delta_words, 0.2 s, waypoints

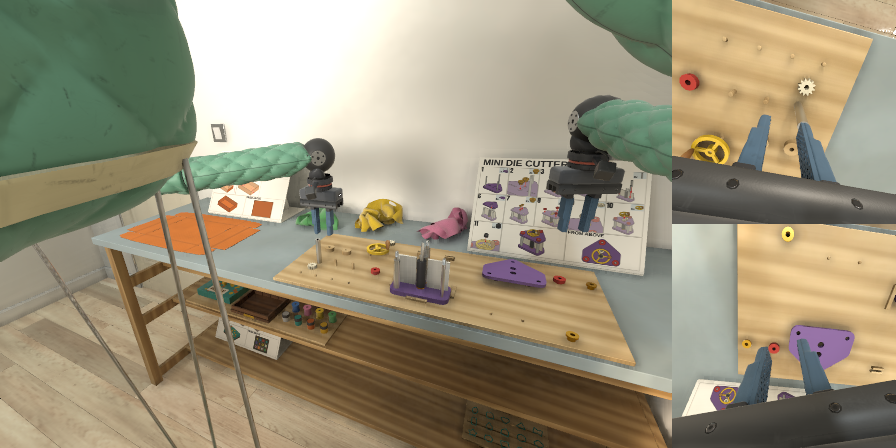R 480 267 620, 0 100 0, -99 0 12, 30. L -53 337 838, 0 100 0, -89 0 45, 30. Base. Camera 458, -2 36 93, 100 5 0

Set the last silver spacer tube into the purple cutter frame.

R right 0 L left 20 down 3 away 17 tipaway 0 B500500500
